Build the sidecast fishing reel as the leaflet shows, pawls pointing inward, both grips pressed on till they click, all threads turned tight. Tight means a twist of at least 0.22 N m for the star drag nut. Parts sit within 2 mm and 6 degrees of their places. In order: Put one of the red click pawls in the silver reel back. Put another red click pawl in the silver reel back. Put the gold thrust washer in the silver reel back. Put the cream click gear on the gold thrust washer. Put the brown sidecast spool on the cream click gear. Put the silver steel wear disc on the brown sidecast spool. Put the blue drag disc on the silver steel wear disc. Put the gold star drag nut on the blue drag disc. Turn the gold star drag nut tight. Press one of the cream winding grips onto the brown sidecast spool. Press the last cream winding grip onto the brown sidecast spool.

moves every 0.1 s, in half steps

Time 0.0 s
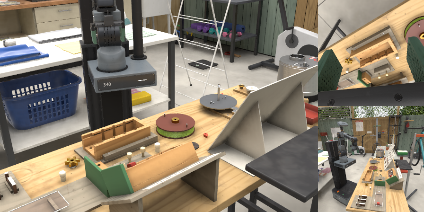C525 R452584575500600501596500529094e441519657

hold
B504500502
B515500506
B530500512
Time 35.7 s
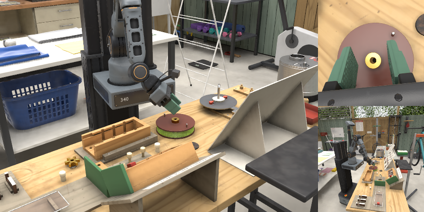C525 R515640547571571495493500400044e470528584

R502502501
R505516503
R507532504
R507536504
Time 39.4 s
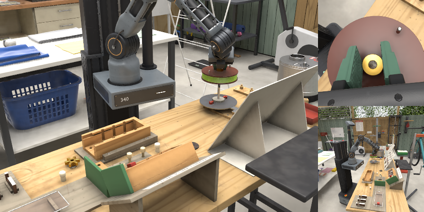C525 R561617598509571570599500487029e497532598

R502508501500498500500
hold
R498498499
hold
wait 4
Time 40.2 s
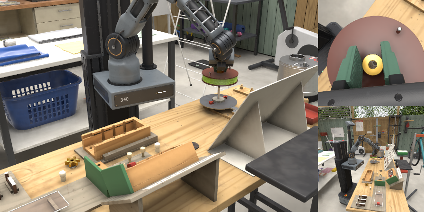C525 R561618598508571570599500488029e498533597

R498508499
R497518498
R498520499
R499518497
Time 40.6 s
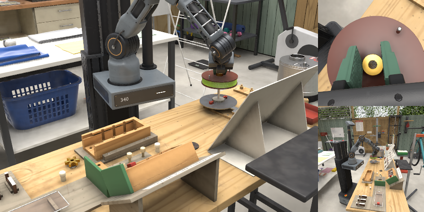C525 R561622597508571570599500488029e499534597

R500516500
R500516500
hold
hold
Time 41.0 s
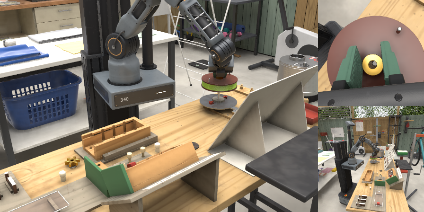C525 R561625598508571570599500488029e501535596

hold
R499512497
R499528497
R500544500500502500500
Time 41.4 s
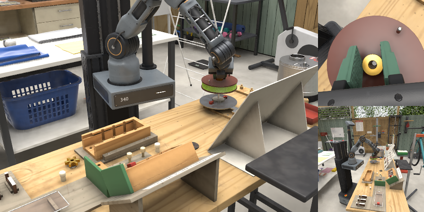C525 R561627597509570571599500488028e502536595

R500562500
R501560498
R498542499
R498524499
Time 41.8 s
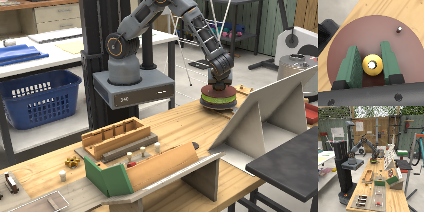C525 R561639598509571570599500487029e506541592

hold
hold
R500498500500500500511
hold
